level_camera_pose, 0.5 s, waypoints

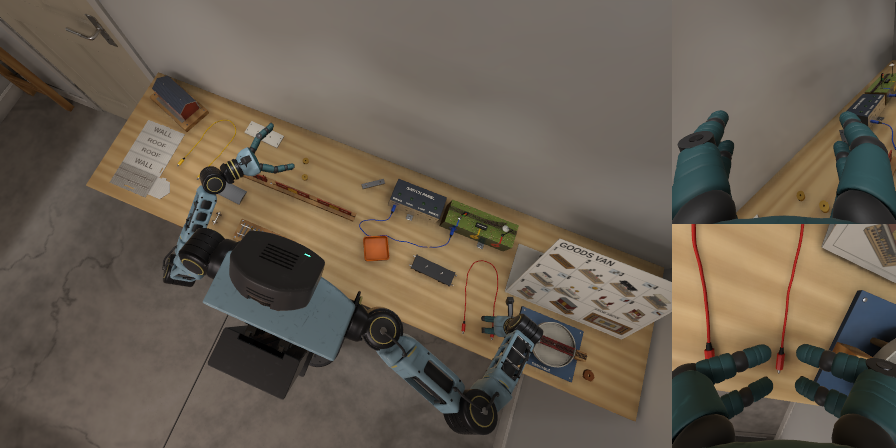R 554 1240 -28, 11 99 4, 99 -11 -7, 21, tips 19 -18 109, 19 18 109, -19 18 109, -19 -19 109. L -167 990 498, 86 7 51, 45 35 -82, 112, tips 19 66 131, 19 -66 131, -19 -66 131, -19 66 131. Base. Camera 1294, 1 97 25, 100 -1 0
R638810243511599504599489493021t500500500i500500500m500500500r500500500 L458748375586507551545535418112t500500500i500500500m500500500r500500500 B500500500

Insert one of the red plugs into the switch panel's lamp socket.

R639821241501600504598500481021
